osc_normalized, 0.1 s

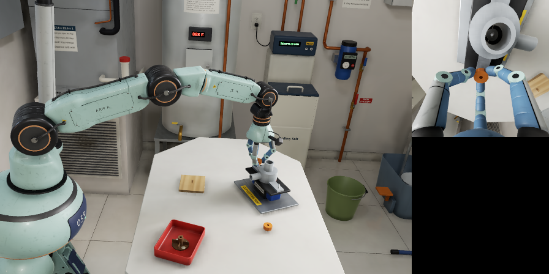R 652 254 99, 4 2 -100, -99 -14 -4, 21, tips 0 -18 146, 18 9 146, -15 9 145. Base. Camera 474 -980 807, -1 89 -45, 100 4 5

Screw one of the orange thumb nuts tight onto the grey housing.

[0.000, 0.000, -0.004, 0.000, 0.000, 0.000, 0.91, 0.000, 0.000, 0.000, 0.000, 0.000, 0.000, 0.000, 0.000, 0.000, 0.000, 0.000, 0.000]
